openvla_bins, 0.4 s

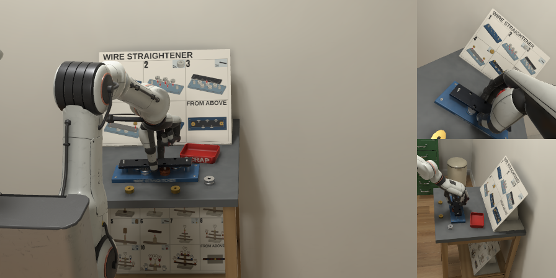R -154 60 2009, 4 86 51, 5 -51 86, 36, tips 22 36 176, 34 93 179, 9 94 178, -14 58 83, -30 58 75. Camera 994, -4 -89 -45

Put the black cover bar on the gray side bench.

127 115 122 128 128 128 40 128 128 128 128 128 128 128 128 128 127 130 127 127 129 127
